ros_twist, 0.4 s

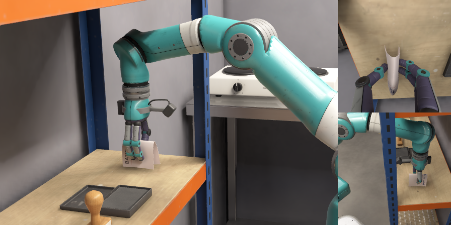R 337 -394 986, 0 1 -100, 71 70 1, 19, tips 0 -20 123, 10 14 123, -10 13 123. Camera 758 716 1380, -40 -88 -25, -91 42 -4

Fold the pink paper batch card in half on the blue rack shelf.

twist: {linear: {x: 0.000, y: 0.000, z: 0.000}, angular: {x: 0.00, y: 0.00, z: 0.00}}
gripper: {position: 0.003}
thumb: {thumb_x: 0.000, thumb_y: 0.013, thumb_z: 0.002}
index: {index_x: 0.000, index_y: -0.011, index_z: 0.002}
middle: {middle_x: 0.000, middle_y: -0.011, middle_z: 0.001}
